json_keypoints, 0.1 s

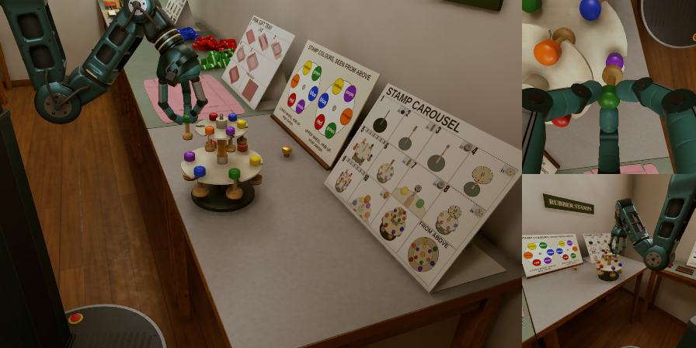R 372 35 1073, 8 5 -100, -86 51 -4, 15, tips 0 -16 152, 14 8 152, -14 8 152. Base. Camera 503 -903 1451, 4 87 -49, 100 -3 2
{"arm": {"points": [362.5, 29.1, 1192.3, 387.0, 25.5, 1073.5, 356.7, 43.7, 1072.0], "thumb": [0.0, -15.8, 151.6], "index": [13.7, 7.9, 151.9], "middle": [-14.2, 8.2, 151.8]}, "base": [0.0, 0.0, 0.000]}

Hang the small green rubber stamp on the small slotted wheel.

{"arm": {"points": [362.9, 30.2, 1191.8, 380.9, 30.8, 1072.7, 363.2, 41.5, 1071.8], "thumb": [0.0, -8.1, 147.9], "index": [4.6, 0.9, 146.2], "middle": [-5.2, 2.2, 146.8]}, "base": [0.1, 0.0, 0.000]}
